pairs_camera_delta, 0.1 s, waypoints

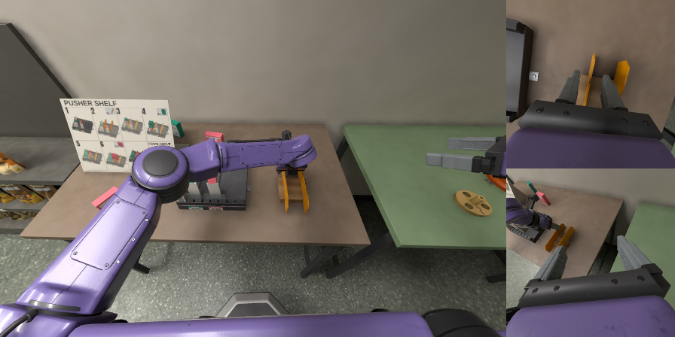R 459 -42 434, -44 -17 88, 85 -40 35, 94. L 124 6 693, -1 26 97, 100 -1 1, 40. Base. Head -2 50. Camera 624, 0 -64 -77

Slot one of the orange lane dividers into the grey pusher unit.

R: position x=+0 y=+0 z=+0 | L: position x=+0 y=+9 z=+11 rotation rx=-0.2 ry=+0.4 rz=+0.4 | base forward=+0 left=+0 turn_left=+0.0
